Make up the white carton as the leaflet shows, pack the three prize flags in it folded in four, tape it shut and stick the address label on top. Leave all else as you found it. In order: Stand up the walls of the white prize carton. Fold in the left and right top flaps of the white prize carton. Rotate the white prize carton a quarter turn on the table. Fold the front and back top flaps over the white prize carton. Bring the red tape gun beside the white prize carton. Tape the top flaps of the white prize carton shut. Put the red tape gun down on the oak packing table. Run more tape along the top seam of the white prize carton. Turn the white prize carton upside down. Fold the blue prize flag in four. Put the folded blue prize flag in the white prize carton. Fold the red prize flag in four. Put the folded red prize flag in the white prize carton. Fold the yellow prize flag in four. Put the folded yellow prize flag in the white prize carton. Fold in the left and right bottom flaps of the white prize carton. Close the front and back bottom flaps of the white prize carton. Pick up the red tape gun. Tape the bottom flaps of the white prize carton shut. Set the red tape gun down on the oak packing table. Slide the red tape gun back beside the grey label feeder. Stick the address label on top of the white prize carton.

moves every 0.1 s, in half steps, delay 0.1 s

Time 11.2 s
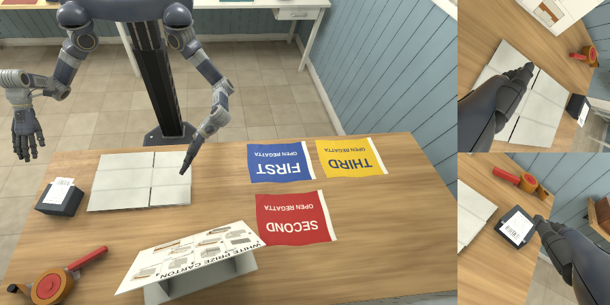C557 R318686378500600500507500400028t555604574i527641600m504653602r482645597l461622587e295689456 L449689370401509489486422560028t555396574i526359600m504346602r483355597l461378587e496690466

L539524518524482522500e517496532
L536522518520486520500e513496527
Ri500505494 L529518515516488518500e510498523
L524514512514490515500e509498518
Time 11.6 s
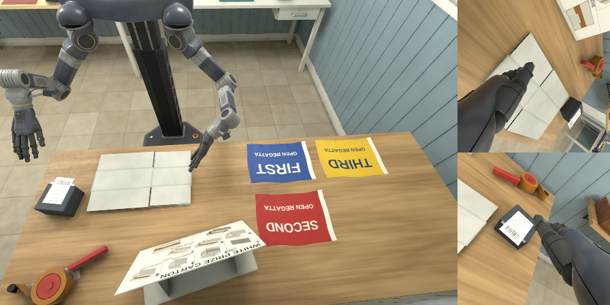C557 R318686378500600500507500400027t555604574i526638604m504653602r482645597l461622587e295689456 L458694373403495476494410544028t555396574i526359600m504346602r483355597l460378587e500689474

L517510509510492510500i500501500e507498512
L510504507506494505500e503498508
L504500505502498503500e501498502
Rl499502497 Li501495494
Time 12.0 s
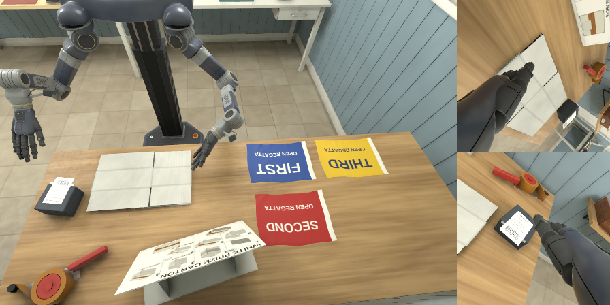C557 R318686378500600500507500400028t555604574i526640601m504653602r482645597l461622587e295689456 L461695375405489470499407537027t555396574i526362604m504346602r483355597l460378587e501689478

hold
hold
Li500496495
hold
L500498503
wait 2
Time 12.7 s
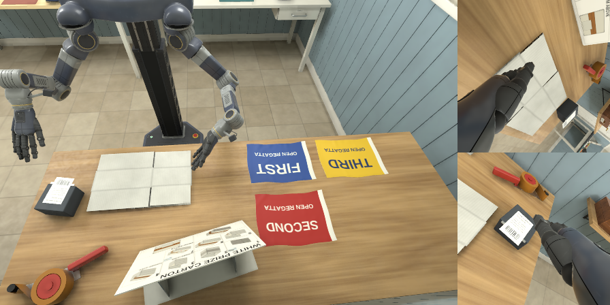C557 R318686378500600500507500400028t555604574i526640601m504653602r482645597l460622587e295689456 L461695375405489471499407537028t555396574i526359600m504346602r483355597l460378587e501689478

R518500504504510492500 L500500503
R536500505509520483500 L500502503
R542500503511522482500i501503496 L500504503
R541500501511522482500 L500504503
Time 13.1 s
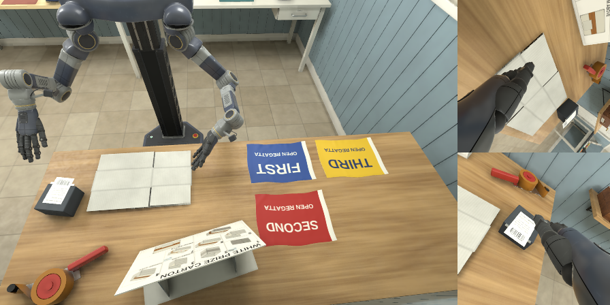C557 R324686379509600504497505400028t555604574i526640601m504653602r482645597l460622587e297689454 L461696375405489471499407537028t555396574i526359600m504346602r483355597l460378587e501689478

R540500502510522480500 L500502503
R537500502510524480500 L500502503
R537500499511524482500 L500502503
R537500499511522482500 L500504500
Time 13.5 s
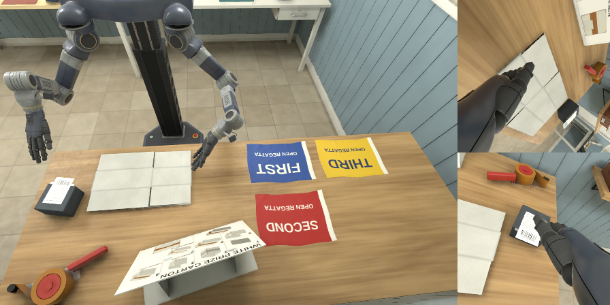C557 R334687378527596510479516404028t555604574i527641601m504653602r482645597l460622587e302689448 L461697375405489471499407537028t555396574i526359600m504346602r483355597l460378587e501690478

R536498498510522480500 L500504500
R536498498510522480500 L500502503
R533498497511522482500 L500502503
R530498497510522480500e513498487 L500502503l500499498
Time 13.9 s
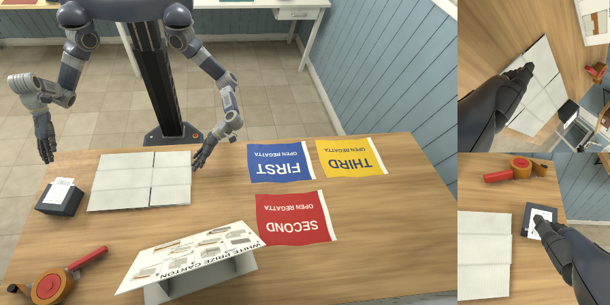C557 R342686378541591511467526409028t555604574i527641601m504653602r482645597l460622587e305690445 L461698375405489471499407537028t555396574i526359600m504346602r483355597l460378587e500690478

R531498494510522480500 L498502501l500498497
R531498494511522482500 L498504501
R528498494511522482500
R528498494510522480500 L500502503
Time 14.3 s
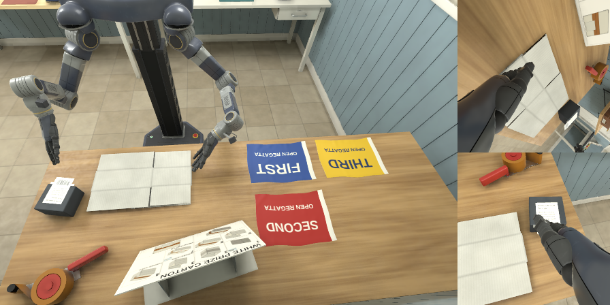C557 R350686376556582510457539419028t555604574i527641601m504653602r482645597l460622587e309690442 L461699375405489471499407537028t555396574i526359600m504346602r483355597l461378587e500690478

R525500493510522480500 L500502503
R524500492510522480500 L500504503
R524498492510524480500
R521498491511524482500 L498502501i500501500
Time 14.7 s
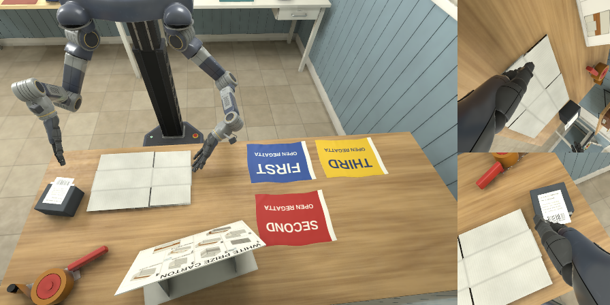C557 R356685374569572505451552430028t555604574i527641601m504653602r482645597l460622587e314691440 L461700375405489471499407537028t555396574i526359600m504346602r483355597l461378587e500691478

R518500491511522482500 L498504501
R518500491510522480500
R517502492510522480500l500501498 L498502504i501495494
R517504492511522482500l500502497 L500504503
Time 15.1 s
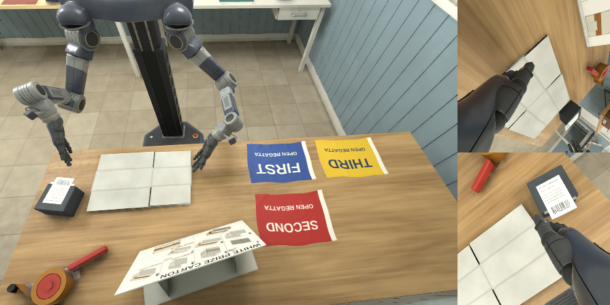C557 R361685371580561498449565445028t555604574i527641601m504653602r482645597l460622586e318693439 L461700375405489471499407537027t555396574i526362604m504346602r483355597l461378587e500691478

R514512492509522483500l500502498
R510522493508520484500l499503497 L498502501
R506540495504512489500l499502498 L498502501
R502554496l499502497 L500504503i500497496
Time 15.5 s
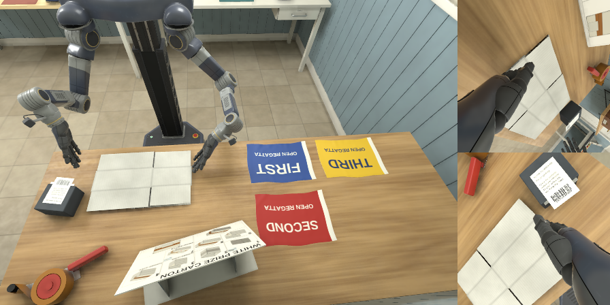C557 R364690368586550489450576458028t555604574i527641601m504653602r482645597l460623585e322697443 L461702375405489471499407537028t555396574i527360601m504346602r483355597l461378587e499691478

R500562497e503522530
R499562498l501500500 L500502503
R497562500l501498502 L498502501
R497558500 L498504501
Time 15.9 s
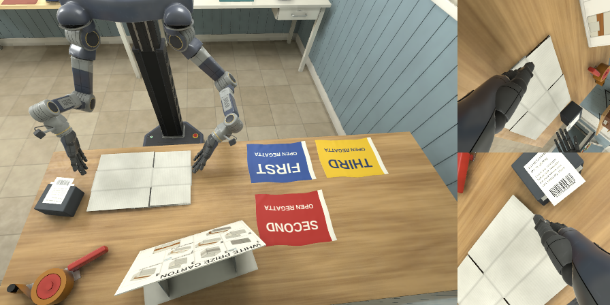C557 R364703367586550489451576457028t555604574i527641600m504653602r482645597l460624584e323701448 L461702375405489471499407537028t555396574i526360601m504346602r483355597l461378587e499692479

R497534500
Ll499499498
Ll499498497
R500498503
hold
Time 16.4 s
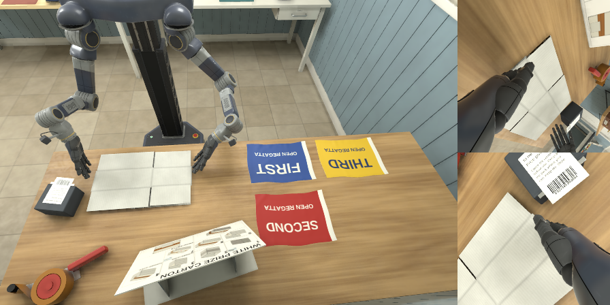C557 R364709367586550489450576457028t555604574i527641600m504653602r482645597l460622585e325704452 L461703375405489471499407537028t555396574i526360601m504346602r483355597l460378587e499692478

hold
hold
R500498503
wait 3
R498502501 L498502501
R498506501 L498506501
R500508500 L498506501
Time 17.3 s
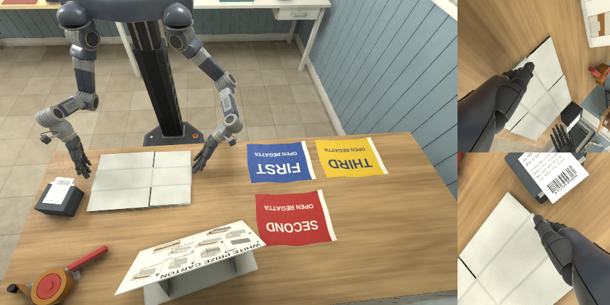C557 R364709367586550489450576457028t555604574i527641600m504653602r482645597l460622585e325704452 L461703375405489471499407537028t555396574i526359601m504346602r483355597l460378587e499692478

R500506500 L498506501
R501506502 L498506501
R501508502 L498506501
R500508500 L498508501
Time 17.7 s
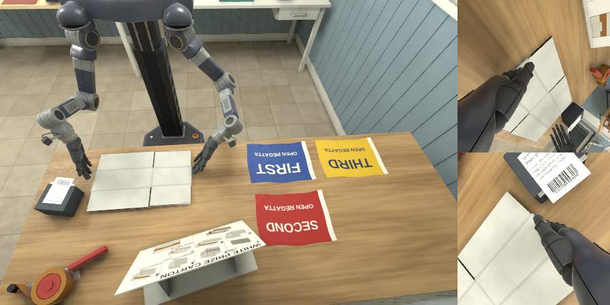C557 R365711367586550489450576457028t555604574i527641600m504653602r482645597l460622585e325704453 L461705375405489471499407537028t555396574i526359601m504346602r483355597l460378587e498692478

R500506500 L497508500
R500506500i499500500 L497506500l500499498
R500506500i499500500 L498506501l500498497
R501506502i500500499 L500506500
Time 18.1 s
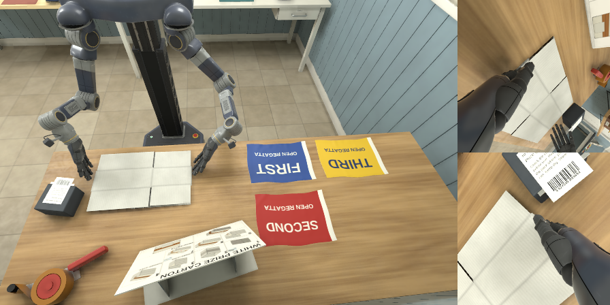C557 R365713366586550489450576457028t555604574i526641601m504653602r482645597l460622585e325704453 L461707374405489471499407537028t555396574i526359601m504346602r483355597l460378587e497693478

R501508502i501500499 L500506500
R500508500 L498506501
R500506500i501505494 L498506501
R500506500 L498506501m500501500
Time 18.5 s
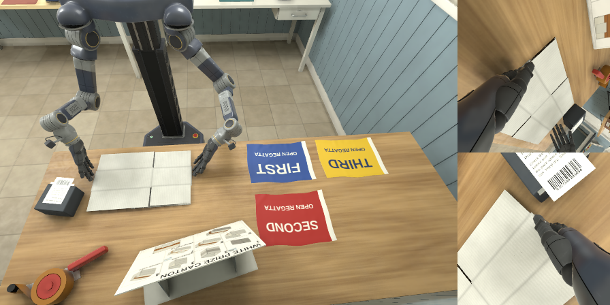C557 R365715366586550489450576457026t555604574i526637604m504653602r482645597l460622585e326705454 L461708374405489471499407537028t555396574i526359601m504347602r483355598l461378587e497693478

R500506500 L498508501r500499498
R501504502 L497508500m500499498r499499498
R498500501r500500501 L498498501m500498498
R498498501i500503496 Lm500498498
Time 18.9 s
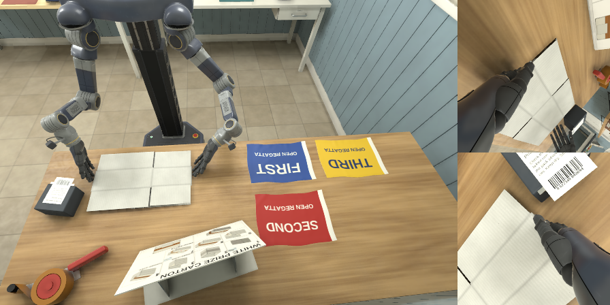C557 R365716366586550488450575457028t555604574i527640601m504653602r483645597l460622585e326705454 L461709374405490470499407538027t555396574i526359601m505349604r483358600l461378587e497693478

Lm499498498r498497497
Lm500498498r499497497
Rr500500499
Rr500501499 Lm499497497r499497496
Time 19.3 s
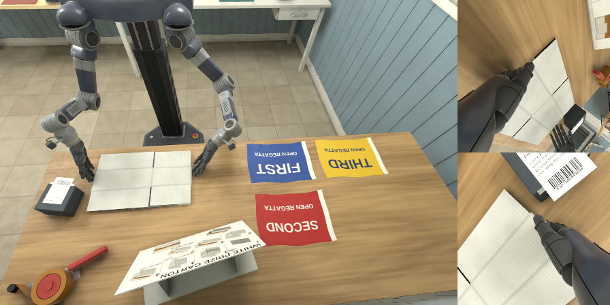C557 R365716366586550489450576457028t555604574i526640601m504653602r483644599l460622585e326705454 L461709374405489471499407537028t555396574i526359600m505348603r483356599l461378587e497693478

R501500502r500501499
R504500502 Lm499497497
R504500502r500498502
R507498502r500499500
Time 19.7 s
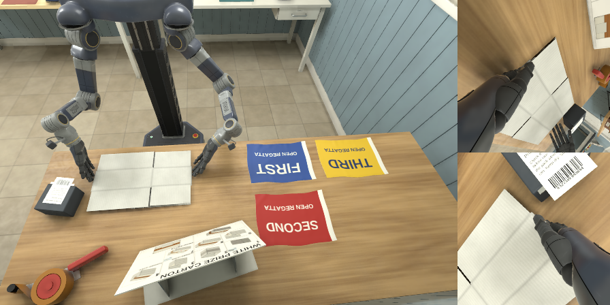C557 R366716366586550488450576457028t555604574i526640601m504653602r483646597l460622585e326705454 L461709374405489471499407538028t555396574i526359600m505347603r483355597l461378586e497693478

R507498502r500498501 Lm499500499
R507500502r500501499 Lr498498498
R506500501 Lm499498497l500499498
R504498502 Lm499496495l499498497
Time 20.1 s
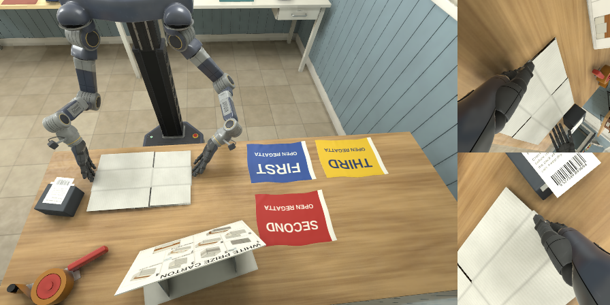C557 R367716366586550489450576457028t555604574i526641601m504653602r483645598l460622585e326705454 L461709374405489471499407538028t555396574i526359600m504348603r483356598l460378586e497693478

R505500504 Lm500496495r498497496l499498498
R507500502
R507498502r500500499
R507498502r499500499 Ll500499499
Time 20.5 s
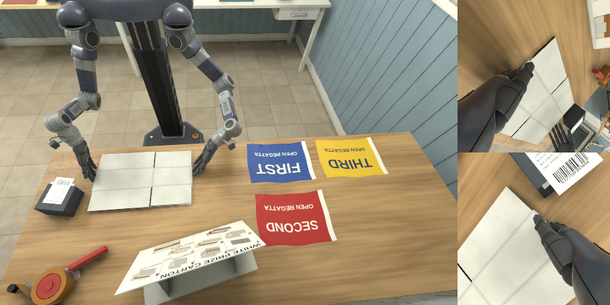C557 R368716366586550488450576458028t555604574i526641601m504654602r483645597l460622585e327705454 L461709374405489471499407538028t555396574i526359600m504347602r482355597l460377585e497693478

R507500502r499500500
R507500502m501499501r500499501
R507500502m501498502r500499502
R508500501r500498502 Li500501500
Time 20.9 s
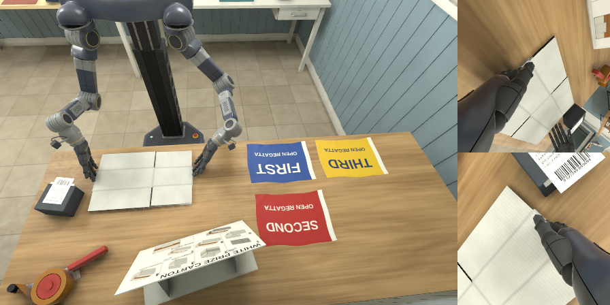C557 R369716367586550488450575458029t555604574i526641601m504655600r482646596l460622585e327705454 L461709374405489471499407538028t555396574i526359600m504347602r482355597l460376584e497693478

R510498503m500497503r500498503
Lm499497497
Rr500497504 Li501495494
Rr500496504
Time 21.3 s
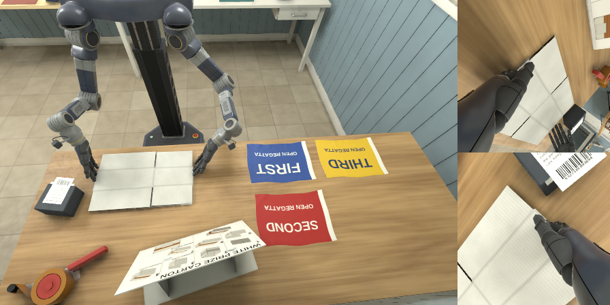C557 R370716367585551488449575458029t555604574i526641601m504655600r482647595l460622585e327705454 L461708374405489471499407538027t555396574i526362604m505346602r482355597l460376584e497693478

Rm501497504 Lm499497496
Rm501497504 Li500496495
R506494501m501497505
R506486501m501496505r500496504
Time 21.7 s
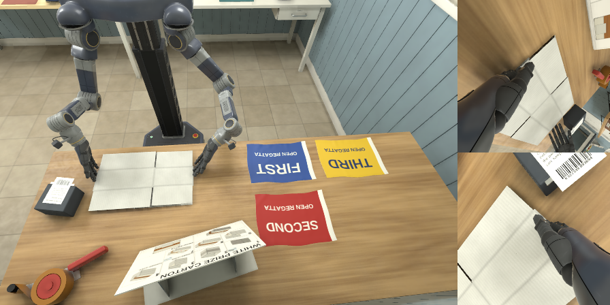C557 R370716367585551488449575458029t555604574i526641601m504655600r482646596l460622585e327705454 L461708374405490470498407538028t555396574i526359601m505346602r482355597l460376584e497693478

R507476502 Lm499498497
R507472502m501495505r500496505 Lr499498498
R510468503r500496505
R512466503 Lm498498498
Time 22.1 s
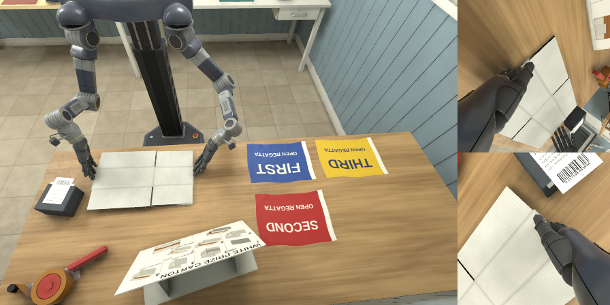C557 R370711367585551488449575458029t555604574i526641600m504654601r482645597l460622585e327704452 L461708374405490470498407538028t555396574i526359600m505346601r483355597l460376584e497693478

R514464502 Lr498498498
R517464502500498497500 L496504501
R520466503 Lr498498497
R521466504m500495506 Lr498498498
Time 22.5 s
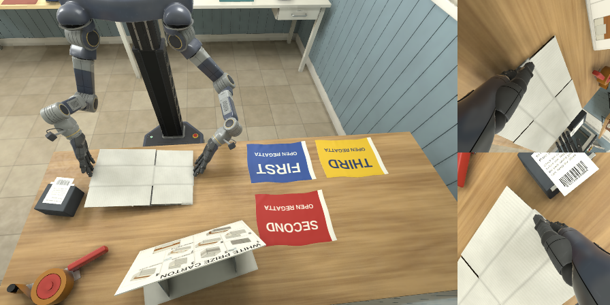C557 R372703367585552488448574458029t555604574i526641600m504655600r482646596l460622585e327702448 L461708374405490470498407538029t555396574i526359600m505346601r483354597l460376584e497693478

R524466505 Lm498499499
R525466503m500493508r501494507 Lr497499498
R528468504r501493508 Lr497498497
R531470504r501492509
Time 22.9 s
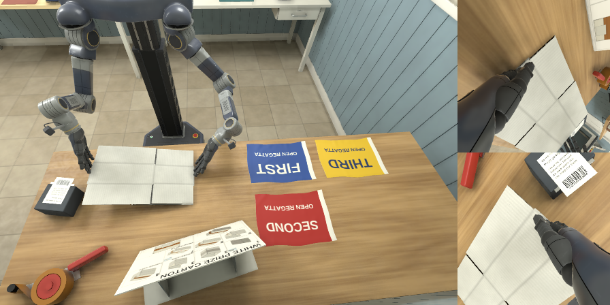C557 R374696367584553487447574458030t555604574i526641600m504656599r482647594l460622585e327699443 L462708374405491470497407538029t555396574i526359600m505346601r483354596l460376584e497693478

R526482505 Lm498500499r497499499
Rm500491510r500491510
Rm500491511r500490511 Lr497499499
Rm500490511
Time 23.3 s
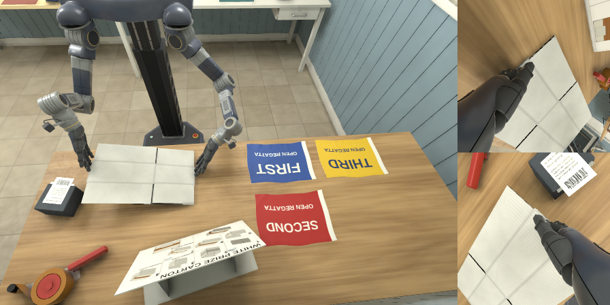C557 R376693367584553487447573458030t555604574i526641600m505656598r483648594l460622585e327697440 L462708374405492470496407538029t555396574i526359600m505345600r483354596l460376584e497693478

Rm500489512r500489512 Lr496500499
R519500505m500488512r500488512
R524502505 Lm497501501r496499498
R526504505r499488512 Lr496501501
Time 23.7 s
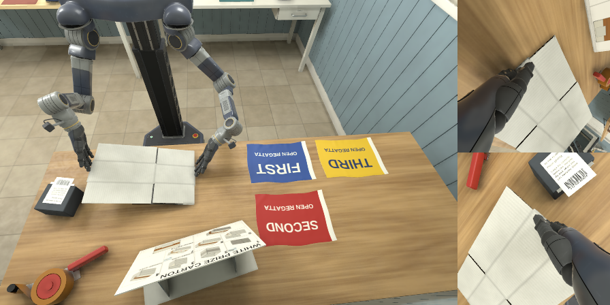C557 R376693367583554487446573458029t555604574i526641600m505655601r483646596l460622585e327697440 L462708374405493470495407538029t555396574i526359600m505345599r483353595l460376584e498693478

R529504505 Lm497501502r496502502
R529504505i500499500m499489511
R532506506m499488512r500487513e501504504 Lm497502502r495503503
R532506506 Lm497503504
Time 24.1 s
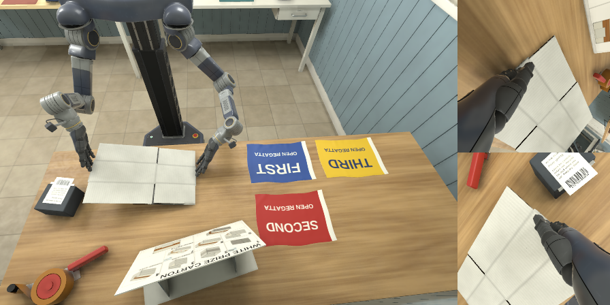C557 R378693367583554486445573458028t555604574i526639602m504655599r482647595l460622585e328697440 L462708374405493469494408538029t555396574i526359600m505345600r483353595l460376584e498692478

R532504506i501505494m500487513r500486514
R533504507m500487514 Lm497504504
R535506506r500485515 Li500501500m497504504
R535506506i500504495m500485515r500484516
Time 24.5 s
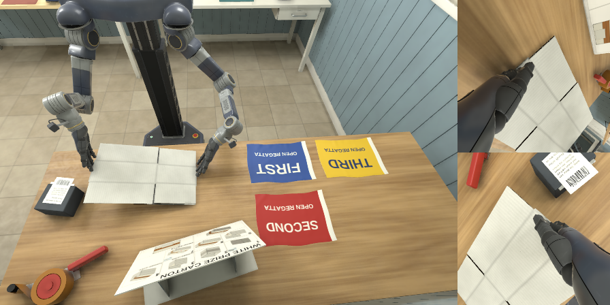C557 R379693367582555486444572458029t555604574i527640601m504656598r482648594l460622585e327697439 L463708373405494469493408538029t555396574i526359600m505345600r483353595l460376584e498692478

Lm497504505r494503504
Rm500485515r500483516 Li501495494m496505506
Rr500487511 Lr494504505
Rr500488511 Lr493504504
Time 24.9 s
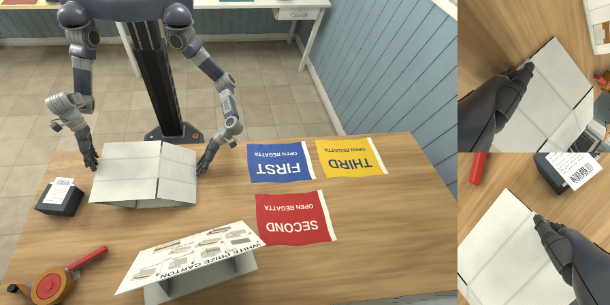C557 R381693367583555487445572458027t555604574i526641601m505651605r482642600l460622585e328697439 L463708374405494469493408538028t555396574i526361602m505346601r483354596l460376584e498692478

R518502504m500490509r500489510 Lr493503503
R518496504r500490509 Lm496505505
R518494504m500491508 Li500497496r493503503
R515494503m499492507r500491508 Lm497505505
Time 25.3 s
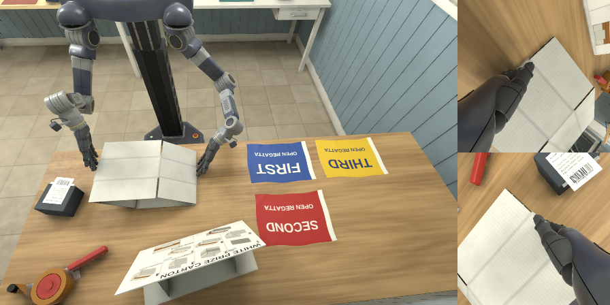C557 R381692367583554487446573458026t555604574i526641601m505650606r483641601l460622585e328696439 L463708373405495469493408538028t555396574i527360601m504346601r483354596l460376584e498692478

R515492503m499493506r500492507 Lm497505506
R514492505
R512494503m499495505r500494506 Lr493503502
R510492503m499496504 Lm497505505
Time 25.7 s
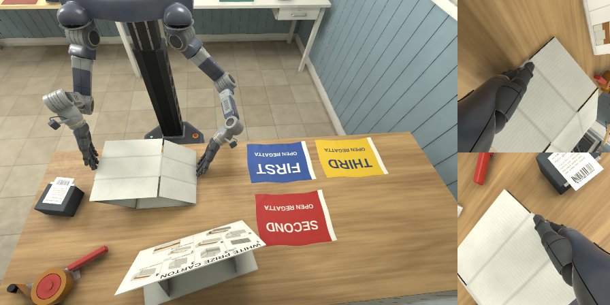C557 R382690368584553487447573458026t555604574i526641600m505648607r483640603l460622585e328695437 L464708373405494469493408538028t555396574i526360601m504346602r483354597l460376584e498692478

R510492503m499497503r499495505 Lm497504504r493504503
R512492503m499497503 Lm497504504r493505504
R514492505501498494500m499498502 Lm497505505
R512492503m499499501r499495504 Lr494505505
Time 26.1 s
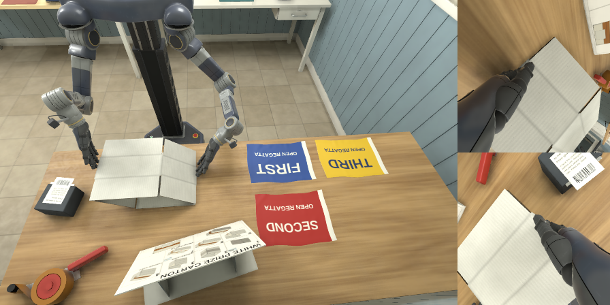C557 R383687368584553488447574458026t555604574i526641600m505649606r483641602l460622585e329694436 L463709373405494469493408538028t555396574i526360601m504347602r482355597l460376584e498692478

R512494503m499499501r499496503 Lm498504504r494505505
R512494503m499500500r499497503
R512494503502498496500m499500500r499499501 Lr495505504
R514494505m499500500r499499501 Lm499503503r496504504
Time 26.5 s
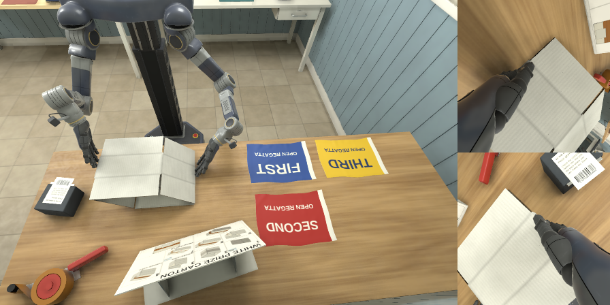C557 R385685368584553488447573457028t555604574i526641600m504652604r482643599l460622585e329693435 L463709373405493469494408538027t555396574i526360601m503348603r481357599l460376584e498693478

R515494503500498497500 Lm500502503r497504504
R515494503
R512496503500500497500 Lm500501502r498503504
R512496503r500496504 Lm500502502r498503503
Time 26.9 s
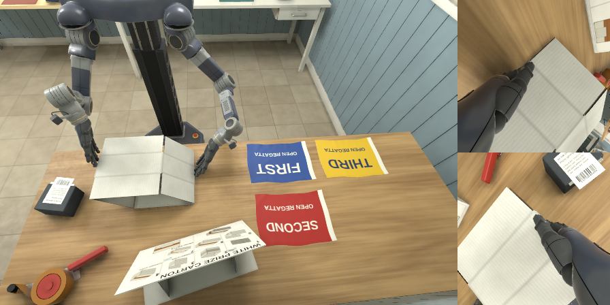C557 R387684368583555488446572457029t555604574i526641600m504654601r482645597l460622585e330692433 L462709374405492470495408538027t555396574i526360601m503348604r480357599l460376584e498693478

R515496503 Lm501501501r498502502
R515496503500498497500 Lm501501500r498501501
R514496505r500496505 Lr498501501
R514498502500498497500m499497504 Lm500501500r498500501
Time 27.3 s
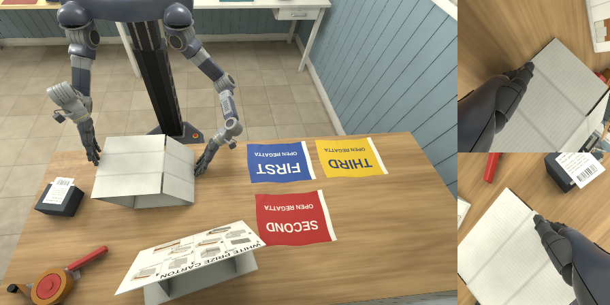C557 R389683368582556488444571457029t555604574i526641600m504654601r482645597l460622585e331691431 L462709374405492470496407537028t555396574i526359601m504348603r481356599l460376584e498693478

R514498502502500499500 Lr498500501
R515498503r500495505 Lm500502502r498500500
R515500503500498497500m499496504 Lm500501501r499504504
R515500503r499495505 Lr498500500
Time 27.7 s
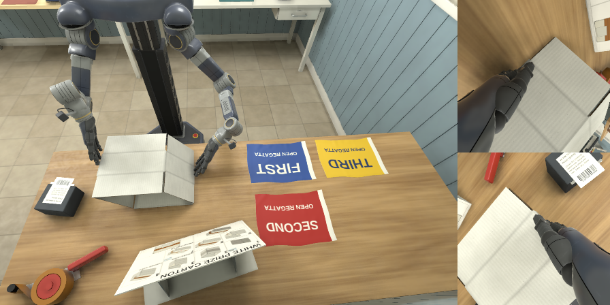C557 R391682368580558487443570457029t555604574i526641600m504654601r483645597l460622585e333689430 L462709374405492470496407537028t555396574i526359601m504348603r482356599l460376584e498693478

R515500503502498496500i500499500 Lm500500501r498499499
R514498502r499496505 Lm500499500r498499497
R512496503499500498500i500502498r500498503 Lm500499499r498499497
R512498503500500500500i500505494 Lm500499499r499499497
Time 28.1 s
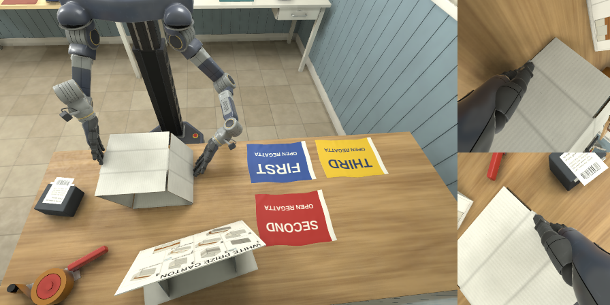C557 R394681369580558488443570457026t555604574i526639603m503652604r482642600l460622585e334688429 L462709374405491470497407537028t555396574i526359601m505348603r482357600l460376584e497693478

R512498503i500505493m501500500r501498502 Lr499499497
R511500502500500500500i500504494 Lm500499498r498499496
R511500502i500504494m501500500r501498502
R512500503500500500500i500504494m501500500r501499501 Lm499499498r498499496
